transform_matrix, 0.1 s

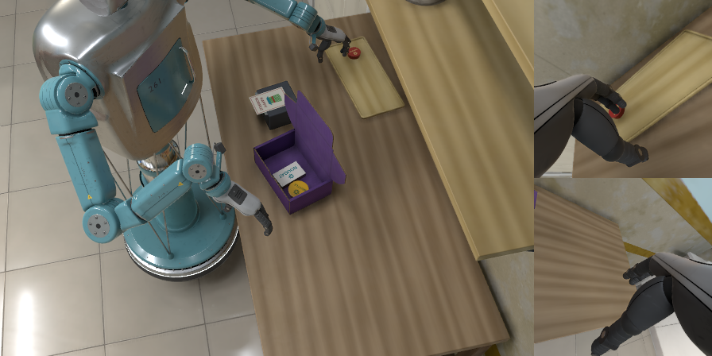R 493 -212 265, 0 0 -100, 100 0 0, 96, tips 15 -12 123, 21 106 124, 4 106 125. L 382 524 93, -1 -1 -100, -64 -77 1, 70, tips 16 -4 124, 21 -89 126, 4 -89 125. Base. Camera 902 -762 1543, -28 45 -85, 87 48 -3
right matrix: 0.000 1.000 0.000 0.493 1.000 0.000 0.000 -0.212 0.000 0.000 -1.000 0.265; gripper: 0.096; thumb: 0.015 -0.012 0.123; index: 0.021 0.106 0.124; middle: 0.004 0.106 0.125
left matrix: 0.770 -0.638 -0.008 0.382 -0.638 -0.770 -0.007 0.524 -0.002 0.010 -1.000 0.093; gripper: 0.070; thumb: 0.016 -0.004 0.124; index: 0.021 -0.089 0.126; middle: 0.004 -0.089 0.125
base: 0.000 0.000 0.000

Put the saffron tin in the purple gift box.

left matrix: 0.781 -0.625 -0.001 0.397 -0.625 -0.781 -0.001 0.574 -0.001 0.001 -1.000 0.086
